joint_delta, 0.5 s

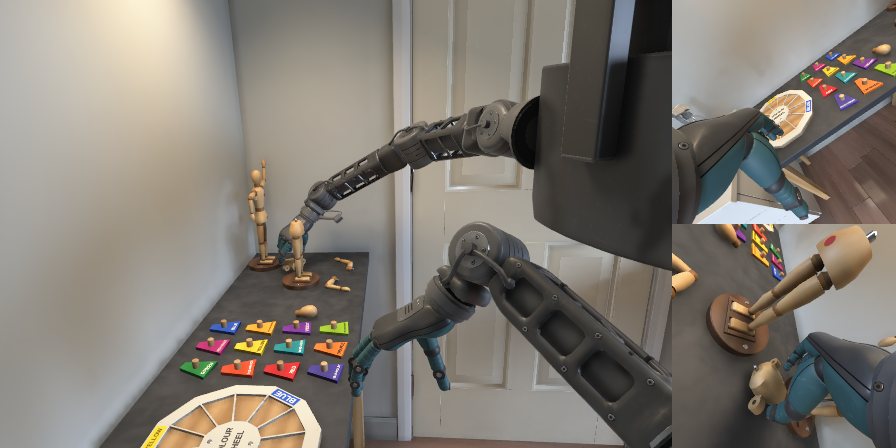R joints 15 83 -48 48 -21 42 65, 404 -797 39, 20 -31 -93, 85 52 1, 39, tips 15 10 124, 15 84 125, 6 43 74, -10 40 66. L joints 40 32 -66 130 23 -87 53, 389 0 136, 0 -2 -100, -90 43 -1, 96, tips 15 12 123, 21 -106 124, 4 -106 125, -13 -107 122. Torso joints 448. Camera 607 481 524, -26 -92 -28, -96 28 -5

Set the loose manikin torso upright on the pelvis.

R539450502433453526496499t500501500i501500500m500500499r500500500
